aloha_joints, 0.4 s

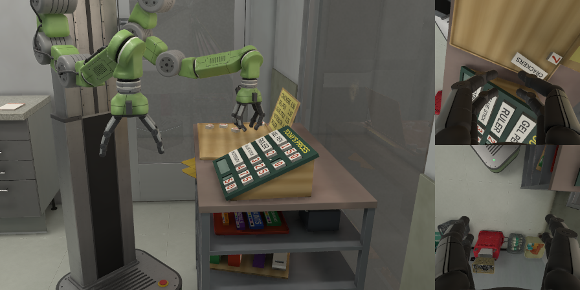R joints 4 -16 75 53 120 148 62, 494 -229 210, 0 0 -100, 61 80 0, 126, tips 18 -74 147, 18 74 147, -18 74 147, -18 -74 147. L joints 27 -32 76 59 135 128 -3, 402 359 132, 1 -1 -100, 35 94 -1, 33, tips 18 25 147, 18 -25 146, -18 -25 147, -18 24 146. Torso joints 847. Base. Camera 1356 -819 565, -65 69 -32, 73 69 1
[0.476, -0.567, 1.325, 1.028, 2.361, 2.227, -0.053, 0.27, 0.018, 0.025, 0.147, 0.018, -0.025, 0.146, -0.018, -0.025, 0.147, -0.018, 0.024, 0.146, 0.078, -0.271, 1.312, 0.927, 2.088, 2.587, 1.090, 1.00, 0.018, -0.074, 0.147, 0.018, 0.074, 0.147, -0.018, 0.074, 0.147, -0.018, -0.074, 0.147, 0.847, 0.000, 0.000, 0.000]

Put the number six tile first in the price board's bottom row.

[0.760, -0.598, 1.338, 0.994, 2.388, 2.153, -0.199, 0.27, 0.018, 0.025, 0.147, 0.018, -0.025, 0.146, -0.018, -0.025, 0.146, -0.018, 0.025, 0.146, 0.077, -0.271, 1.311, 0.927, 2.088, 2.586, 1.092, 1.00, 0.018, -0.074, 0.147, 0.018, 0.074, 0.147, -0.018, 0.074, 0.147, -0.018, -0.074, 0.147, 0.847, 0.000, 0.000, 0.000]
